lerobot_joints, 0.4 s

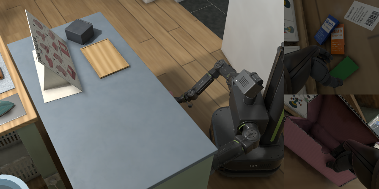R joints 9 71 -49 105 -25 -26 98, 483 -352 80, 39 4 -92, 92 5 39, 0, tips 13 34 104, 19 44 105, 6 43 105, -8 36 47, -18 35 42. L joints 85 33 -122 92 83 -55 30, 449 161 74, -49 33 -81, -68 44 59, 56, tips 13 -3 104, 17 -73 105, 4 -71 106, -10 -72 103, -25 -75 92. Torso joints 21. Base. Camera 598 1286 2089, 4 -66 -75, -100 -1 -5
{"right_j1.pos": 9.4, "right_j2.pos": 70.6, "right_j3.pos": -49.3, "right_j4.pos": 104.8, "right_j5.pos": -25.1, "right_j6.pos": -25.7, "right_j7.pos": 98.5, "right_grip.pos": 0, "right_thumb_x.pos": 12.5, "right_thumb_y.pos": 33.9, "right_thumb_z.pos": 103.9, "right_index_x.pos": 19.0, "right_index_y.pos": 44.0, "right_index_z.pos": 105.1, "right_middle_x.pos": 5.7, "right_middle_y.pos": 43.5, "right_middle_z.pos": 104.6, "right_ring_x.pos": -8.4, "right_ring_y.pos": 36.3, "right_ring_z.pos": 47.1, "right_little_x.pos": -18.2, "right_little_y.pos": 34.6, "right_little_z.pos": 42.5, "left_j1.pos": 85.1, "left_j2.pos": 32.5, "left_j3.pos": -122.2, "left_j4.pos": 91.8, "left_j5.pos": 82.7, "left_j6.pos": -54.8, "left_j7.pos": 30.0, "left_grip.pos": 70, "left_thumb_x.pos": 12.6, "left_thumb_y.pos": -3.5, "left_thumb_z.pos": 104.3, "left_index_x.pos": 17.5, "left_index_y.pos": -73.5, "left_index_z.pos": 105.3, "left_middle_x.pos": 3.8, "left_middle_y.pos": -71.1, "left_middle_z.pos": 105.6, "left_ring_x.pos": -10.4, "left_ring_y.pos": -71.7, "left_ring_z.pos": 102.6, "left_little_x.pos": -24.5, "left_little_y.pos": -74.9, "left_little_z.pos": 91.8, "t1.pos": 21.2, "forward.pos": 0.0, "left.pos": 0.0, "turn_left.pos": 0.0}

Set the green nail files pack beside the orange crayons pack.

{"right_j1.pos": 9.4, "right_j2.pos": 70.7, "right_j3.pos": -49.2, "right_j4.pos": 104.9, "right_j5.pos": -25.2, "right_j6.pos": -25.7, "right_j7.pos": 98.6, "right_grip.pos": 0, "right_thumb_x.pos": 15.0, "right_thumb_y.pos": 59.9, "right_thumb_z.pos": 90.9, "right_index_x.pos": 15.6, "right_index_y.pos": 27.5, "right_index_z.pos": 96.8, "right_middle_x.pos": 4.0, "right_middle_y.pos": 32.5, "right_middle_z.pos": 98.2, "right_ring_x.pos": -8.5, "right_ring_y.pos": 36.5, "right_ring_z.pos": 47.0, "right_little_x.pos": -17.9, "right_little_y.pos": 34.7, "right_little_z.pos": 42.4, "left_j1.pos": 86.9, "left_j2.pos": 35.1, "left_j3.pos": -122.1, "left_j4.pos": 96.2, "left_j5.pos": 77.8, "left_j6.pos": -50.6, "left_j7.pos": 35.1, "left_grip.pos": 78, "left_thumb_x.pos": 12.8, "left_thumb_y.pos": -1.5, "left_thumb_z.pos": 104.4, "left_index_x.pos": 17.3, "left_index_y.pos": -76.7, "left_index_z.pos": 105.0, "left_middle_x.pos": 3.8, "left_middle_y.pos": -76.1, "left_middle_z.pos": 105.4, "left_ring_x.pos": -10.9, "left_ring_y.pos": -77.3, "left_ring_z.pos": 102.6, "left_little_x.pos": -23.9, "left_little_y.pos": -77.7, "left_little_z.pos": 91.1, "t1.pos": 20.9, "forward.pos": 0.0, "left.pos": 0.0, "turn_left.pos": 0.0}
